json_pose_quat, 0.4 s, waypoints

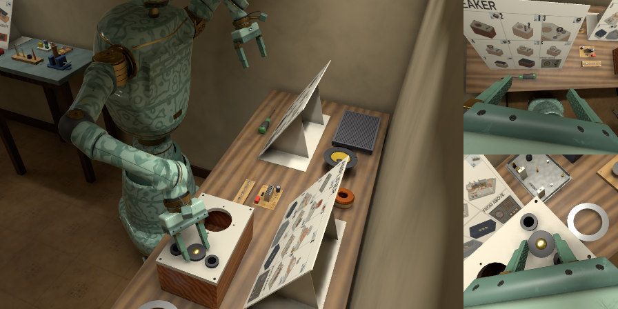R 594 -566 145, 44 -20 -87, -41 -91 0, 51. L 408 168 331, 43 -7 -90, -16 -99 0, 110. Base. Camera 972 -1092 963, -36 70 -62, 88 47 0
{"right": {"position": [0.594, -0.566, 0.145], "rotation": [0.053, 0.946, -0.205, 0.246], "gripper": 0.051}, "left": {"position": [0.408, 0.168, 0.331], "rotation": [0.019, 0.972, -0.080, 0.221], "gripper": 0.110}, "base": [0.000, 0.000, 0.000]}

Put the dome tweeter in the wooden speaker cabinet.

{"right": {"position": [0.595, -0.566, 0.130], "rotation": [0.050, 0.948, -0.206, 0.238], "gripper": 0.038}, "left": {"position": [0.409, 0.167, 0.331], "rotation": [0.018, 0.972, -0.081, 0.220]}}
